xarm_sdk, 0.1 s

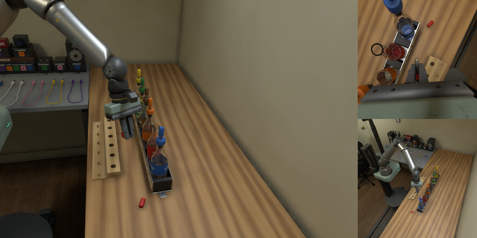R 582 -138 141, 14 -27 -95, -88 -47 0, 8. Base. Camera 516 -839 655, 27 80 -53, 96 -27 9
arm.set_servo_cartesian([581.5, -137.5, 141.2, -179.9, -17.6, -62.3])
arm.set_gripper_position(61)
base.move(0.0, 0.0, 0.0)

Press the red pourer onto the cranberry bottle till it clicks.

arm.set_servo_cartesian([590.0, -160.5, 169.5, -179.8, -25.0, -48.3])
arm.set_gripper_position(0)
base.move(0.0, -0.1, 0.0)
